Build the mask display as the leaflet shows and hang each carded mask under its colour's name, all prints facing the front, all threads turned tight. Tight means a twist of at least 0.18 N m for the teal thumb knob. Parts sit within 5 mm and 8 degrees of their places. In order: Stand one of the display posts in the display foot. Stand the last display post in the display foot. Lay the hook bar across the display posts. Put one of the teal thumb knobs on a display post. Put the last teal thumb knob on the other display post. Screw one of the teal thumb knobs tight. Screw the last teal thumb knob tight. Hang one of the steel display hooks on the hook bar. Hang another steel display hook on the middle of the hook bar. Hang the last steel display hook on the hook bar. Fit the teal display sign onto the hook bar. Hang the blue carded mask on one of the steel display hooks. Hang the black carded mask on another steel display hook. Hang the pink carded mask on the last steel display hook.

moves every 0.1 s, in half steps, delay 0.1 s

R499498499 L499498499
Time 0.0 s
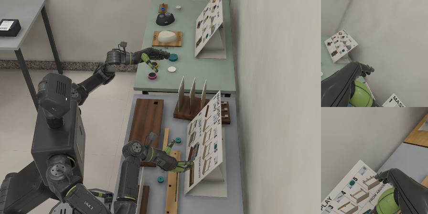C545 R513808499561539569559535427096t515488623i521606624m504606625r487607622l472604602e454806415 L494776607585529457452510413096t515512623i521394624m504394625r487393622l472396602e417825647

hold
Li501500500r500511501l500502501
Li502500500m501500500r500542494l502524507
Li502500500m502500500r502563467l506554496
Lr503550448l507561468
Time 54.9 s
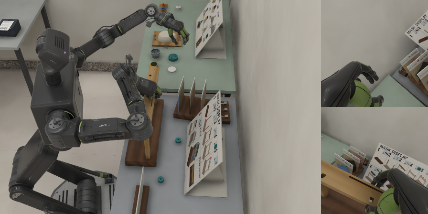C545 R480804583503596527600500490045t515516624i524577625m506577625r490543556l478542551e473767499 L519795673531594486414534538037t515479625i524427626m507428625r490460566l478461560e418790680

Rt500497500i500503500m499503500
Rt500495500i500505500m500505500
Rt500491500i500509500m500509500r500498504l500498504
Rt500494500i500507500m500507500r500499503l500499503
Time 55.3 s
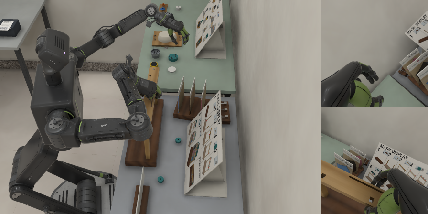C545 R480804583503596527600500490054t515512624i524581625m506581625r490543556l478542551e473767499 L519795673531594486414534538037t515479625i524427626m507428625r490460566l478461560e418790680

Rm500504500r500498507l501498506
Rr500499504l500500503
Rl500500503
Rr500500502l500500502
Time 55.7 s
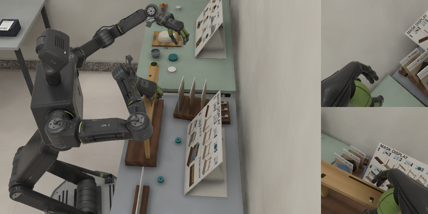C545 R480804583503596527600500490064t515507624i524586625m506586625r490540563l478540557e473767499 L519795673531594486414534538037t515479625i524427626m507428625r490460566l478461560e418790680

hold
Rr500500502
R499496499r500500502l500500501
R499478499
R499458499l501499501e496472504
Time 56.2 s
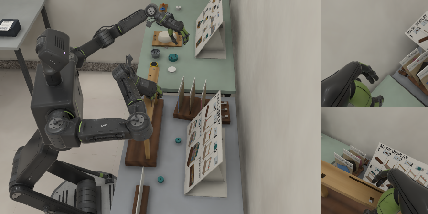C545 R480801583503596527599500490064t515507624i524586625m506586625r490540565l478540559e473766499 L519795673531594486414534538037t515479625i524427626m507428625r490460566l478461560e418790680

R502438513e491442513
R507424531e487434529
R512416546e483436545
R513416553t500505500i500494500m501495500e476432549
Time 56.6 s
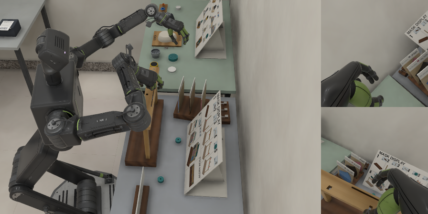C545 R482785591502596527600500490064t515507624i524586625m506586625r490540566l479539559e470753504 L519795673532594486414534538037t515479625i524427626m507428625r490460566l478461560e418790680

R515424549500498500500e475440545
R517440538500496500500t500505500i500494500m500495500
R522472515499492501500t500504500i500495500m500495500
R525504493497486503500t500504500
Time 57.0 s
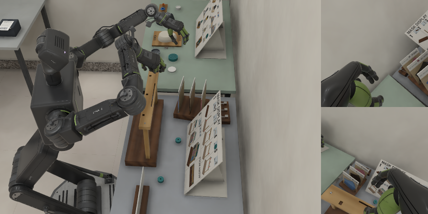C545 R486776598500597525600501495051t515513624i524578625m506579625r490540566l479539559e467745511 L519795673532594486414535538037t515479625i524427626m507428625r490460566l478461560e418790680

R536534476497478503500t500499500i499500500m500499500
R545554463494472503500t500504500i499498500m500498500
R549564456493468505500t500502500i500499500m500499500
R552566453492464506500t500505500i500497500m500497500
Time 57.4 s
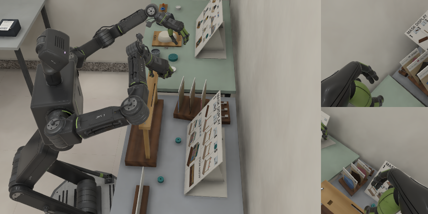C545 R496788590491598520598505517046t515516624i524577625m506577625r490540566l479539559e470754502 L520795673531594486414534538037t515479625i524427626m507428625r490460566l478461560e418790680

R555568453493464505500t500501500i500501500m499500500
R555568450494464503500i500501500m500501500e507548452
R555568447494462503500m500501500
R556568445496462502500
